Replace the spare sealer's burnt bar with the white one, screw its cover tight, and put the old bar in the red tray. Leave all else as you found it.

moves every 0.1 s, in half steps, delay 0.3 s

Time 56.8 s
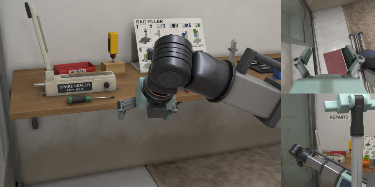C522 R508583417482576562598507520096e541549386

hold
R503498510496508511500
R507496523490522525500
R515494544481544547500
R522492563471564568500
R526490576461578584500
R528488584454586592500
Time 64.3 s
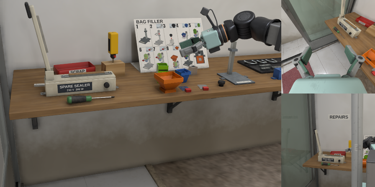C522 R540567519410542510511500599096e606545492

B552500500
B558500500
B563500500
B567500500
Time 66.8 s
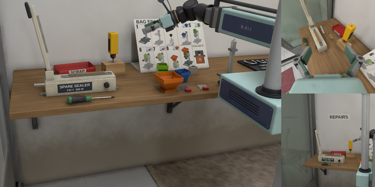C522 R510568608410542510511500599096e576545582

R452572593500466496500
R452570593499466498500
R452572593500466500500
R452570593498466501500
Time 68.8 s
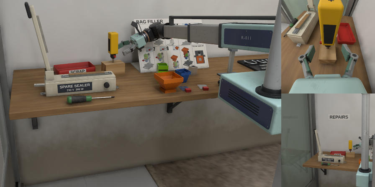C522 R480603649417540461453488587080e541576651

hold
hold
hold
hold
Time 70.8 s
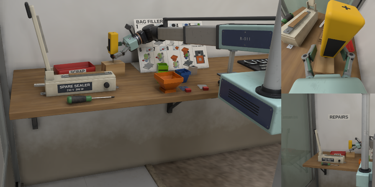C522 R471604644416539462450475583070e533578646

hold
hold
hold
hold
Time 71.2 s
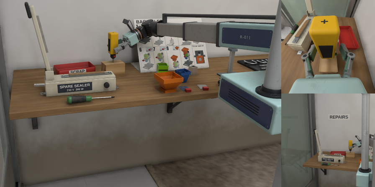C522 R472599645419541458454499589070e532573648

R500500500501500502460
R500500500501500502460
R500500500500500500460
R500500500500500500460
R500500500500500500490
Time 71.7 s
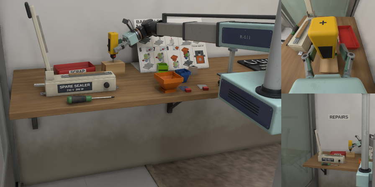C522 R471599645419541458454500589066e532573648

R500500500500500500490
R500494500500500500490
R500484500
R500460500
R502432499
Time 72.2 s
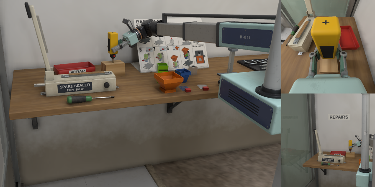C522 R471599645419541458454500589041e532573648

R502410499
R502400499
R500408487
R498428465
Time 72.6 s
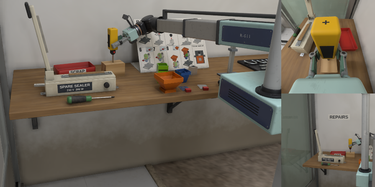C522 R471592645419541458454500589041e532568648

R498454432
R497476403500498500500
R496492384
R496500373498498501500
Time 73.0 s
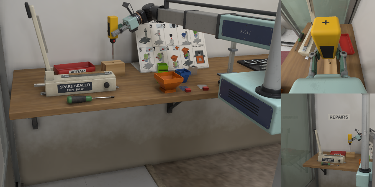C522 R471578642419541458454500589041e532555646

R495502371498498501500
R496502370
R497500377500498500500
R497502385
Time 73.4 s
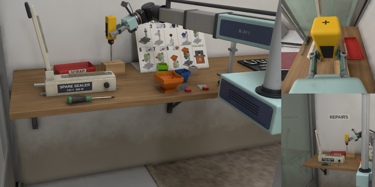C522 R471576622419541458454500589041e532553630

R497506412500498500500
R500514445
R498514474
R500510491
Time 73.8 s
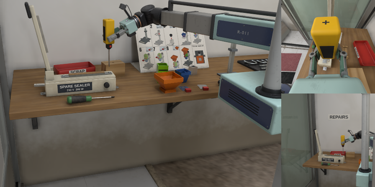C522 R470577602420541457453500588041e533553610

hold
hold
hold
R504500503
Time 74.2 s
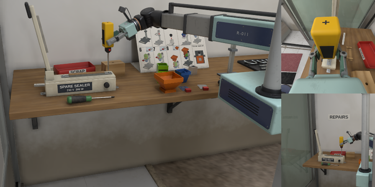C522 R470579597420541456452500588041e533555604

hold
R504502503
R503504501
R503506501
hold
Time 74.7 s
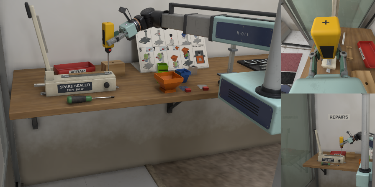C522 R470579597420541456452500588041e533555604

R500504500
R500504500
hold
hold
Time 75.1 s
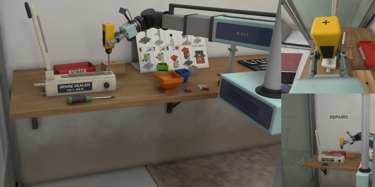C522 R470580597420541456452500588041e533556604

hold
R500504500
R500508500
R500512500
R498514501
hold
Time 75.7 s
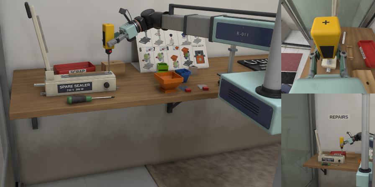C522 R470581597420541456452501588041e533557604

hold
hold
hold
hold
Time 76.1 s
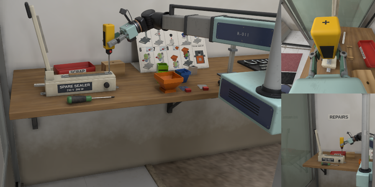C522 R471581597420541456452501588041e533557604

hold
hold
hold
hold
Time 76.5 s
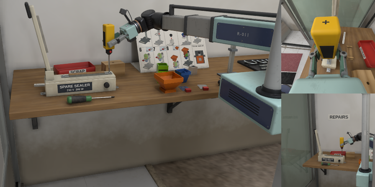C522 R471581597420541456452501588041e533557604

hold
hold
R497512499
hold
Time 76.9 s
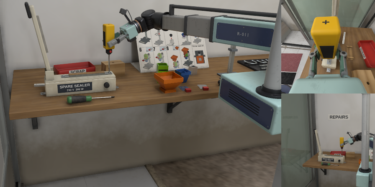C522 R471581597420541456452501588041e533557604

hold
R496512500
hold
R496512500
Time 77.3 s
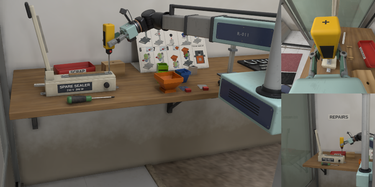C522 R471581597420540456452501588041e534557604

hold
R498512501
hold
hold
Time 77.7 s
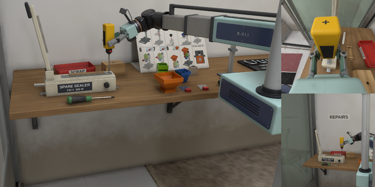C522 R471581597420541456452501588041e533557604

R496512500
hold
hold
hold
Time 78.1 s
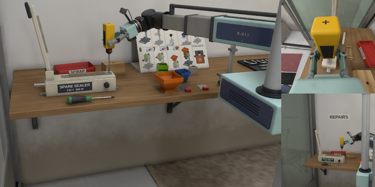C522 R471580597420540456452501588041e534557604

hold
hold
hold
hold
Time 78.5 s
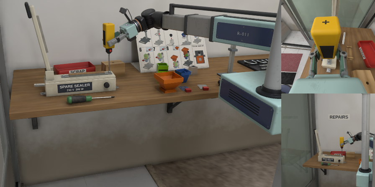C522 R471580597420541456452501588041e533556604

R498514501
hold
R497512499
hold
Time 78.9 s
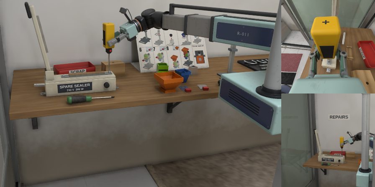C522 R471580597420541456452501588041e533556604

hold
hold
R498510501
hold
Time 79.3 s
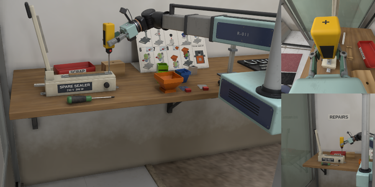C522 R471580597420540456452500588041e534556604

hold
R498504501
R497496499
R497486499
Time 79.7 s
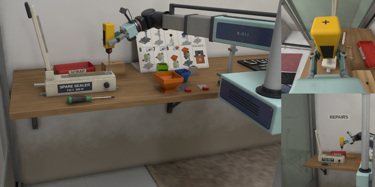C522 R471580597420541456452500588041e534556604

R495476498
R471470490
R441474480
R407484470
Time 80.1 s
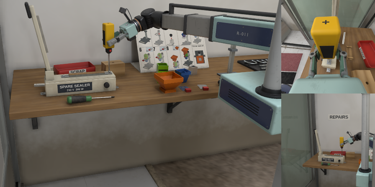C522 R470580597420541456452501588041e533556604

R386492463
R375498459499498503500
R372500456
R372502456
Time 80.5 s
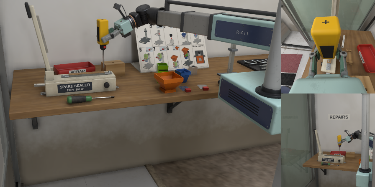C522 R462576594420541456452500588041e526552602

R372502456
R382502460
R401506466
R436512478
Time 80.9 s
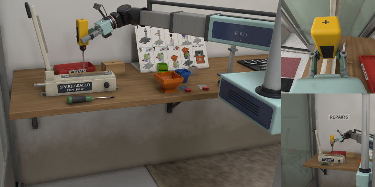C522 R441575587420541455451500587041e506552597

R468518489
R489516496
hold
hold
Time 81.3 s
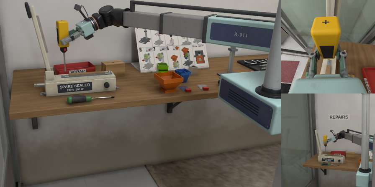C522 R423577581420541455451500587041e489553593

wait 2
R503500501
R504500503
R504502503
R503504501
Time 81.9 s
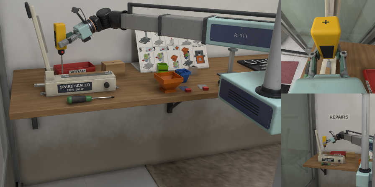C522 R421579580420540455451500587041e488555592

R502504499
R502504499
R500504500
R500504500
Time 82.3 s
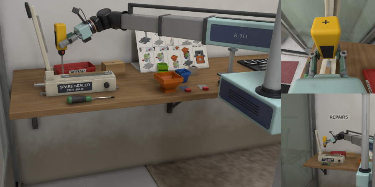C522 R422580581420540455451500587041e488556593

hold
hold
hold
R500504500
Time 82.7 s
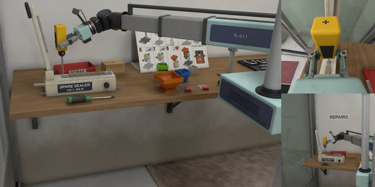C522 R422580581420540455451500587041e488557593

R500508500
R500510500
R500512500
hold
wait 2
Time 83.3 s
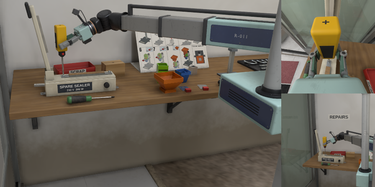C522 R422581581420540455451501587041e488557593

R498512501
hold
hold
R497514499
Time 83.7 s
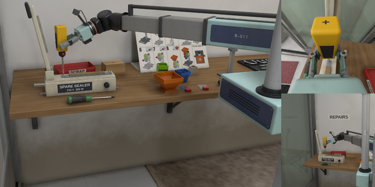C522 R422581581420540456452500587041e488558593

hold
hold
hold
R496514500
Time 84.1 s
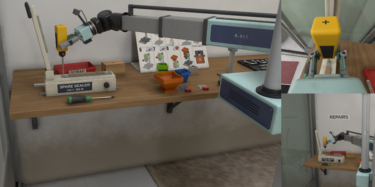C522 R422581581420540455452500587041e489558593

hold
hold
R497514499
R497514499500498500500
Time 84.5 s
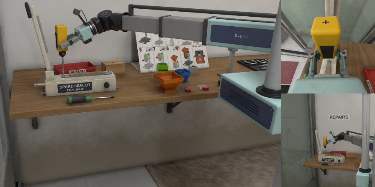C522 R422581581420540456452500588041e489558593

hold
hold
R496512500
hold
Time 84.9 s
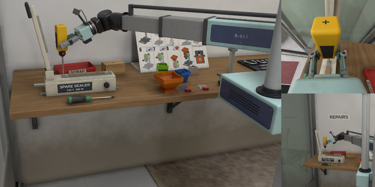C522 R422581581420540455451500587041e489557593

hold
R497510499
hold
hold
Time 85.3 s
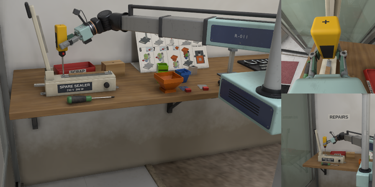C522 R422581581420539455451500587041e488558593

R497512499
R497514499
hold
hold
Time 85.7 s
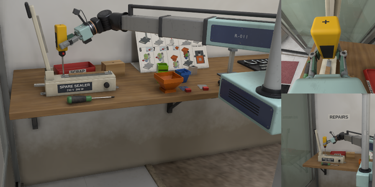C522 R422581581420540455451500587041e488557593

hold
R496514500
hold
hold
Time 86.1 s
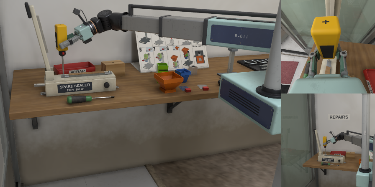C522 R422580581420539455451500587041e489557593

hold
hold
hold
hold
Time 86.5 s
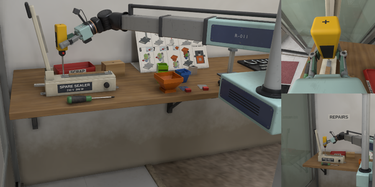C522 R422580581420539455451500587041e488557593

hold
R497514499
hold
hold
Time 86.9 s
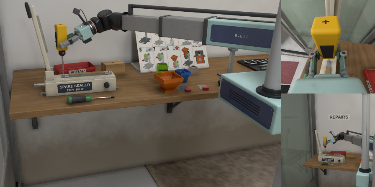C522 R422580581420539455451500587041e488557593

hold
hold
hold
R498512501
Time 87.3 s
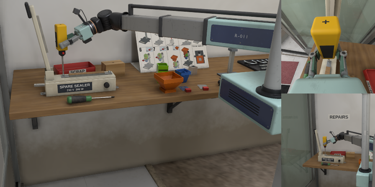C522 R422580581420539455451500587041e489557593

hold
R498504501
R497496499
R497486499
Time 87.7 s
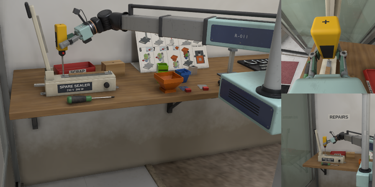C522 R422580581420539455451500587041e489557593

R502476504
R519470524
R540472549
R560482577500502500500
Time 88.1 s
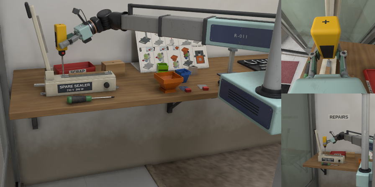C522 R422580581420540455451500587041e488556593

R576490596
R582498604
R584500608498502501500
R584502608
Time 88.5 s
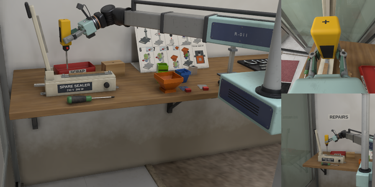C522 R427575587420540455451500587041e493552599

R584502608
R585500610
R585500610500502500500
R585500610
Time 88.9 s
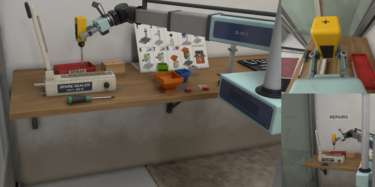C522 R441575606419540456452501588041e505553614

R584500608
R583500606500502500500
R578502600
R563506578
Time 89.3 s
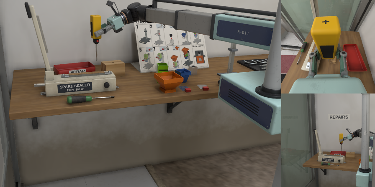C522 R455576624419539456453501588041e518553630

R542510553
R521508525
hold
hold
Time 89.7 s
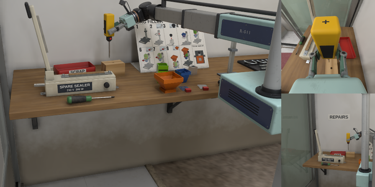C522 R468576641419539457454501589041e529553646

hold
hold
hold
hold
